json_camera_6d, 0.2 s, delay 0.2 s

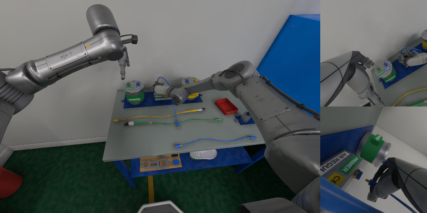R -16 -162 870, -12 -61 78, -99 9 -9, 1, tips 18 39 121, 19 65 123, 7 48 68, -11 46 60. L -166 -175 579, 0 70 71, 13 71 -70, 104, tips 9 10 133, 25 -112 135, 6 -113 135, -11 -113 131. Base. Camera 641, 0 -70 -71
{"right": {"position": [-0.016, -0.162, 0.870], "rotation": [0.011, 0.789, 0.614, -0.992, 0.086, -0.092], "gripper": 0.001, "thumb": [0.018, 0.039, 0.121], "index": [0.019, 0.065, 0.123], "middle": [0.007, 0.048, 0.068], "ring": [-0.011, 0.046, 0.060]}, "left": {"position": [-0.166, -0.175, 0.579], "rotation": [0.992, -0.091, 0.092, 0.130, 0.707, -0.696], "gripper": 0.104, "thumb": [0.009, 0.010, 0.133], "index": [0.025, -0.112, 0.135], "middle": [0.006, -0.113, 0.135], "ring": [-0.011, -0.113, 0.131]}, "base": [0.000, 0.000, 0.000]}

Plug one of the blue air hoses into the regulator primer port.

{"right": {"position": [-0.016, -0.162, 0.871], "rotation": [0.013, 0.790, 0.613, -0.992, 0.087, -0.090], "gripper": 0.000, "thumb": [0.022, 0.074, 0.101], "index": [0.028, 0.027, 0.093], "middle": [0.007, 0.048, 0.068], "ring": [-0.011, 0.046, 0.061]}, "left": {"position": [-0.166, -0.175, 0.578], "rotation": [0.992, -0.091, 0.092, 0.129, 0.707, -0.696], "gripper": 0.104, "thumb": [0.009, 0.010, 0.133], "index": [0.025, -0.112, 0.135], "middle": [0.006, -0.113, 0.135], "ring": [-0.011, -0.113, 0.131]}, "base": [0.000, 0.000, 0.000]}
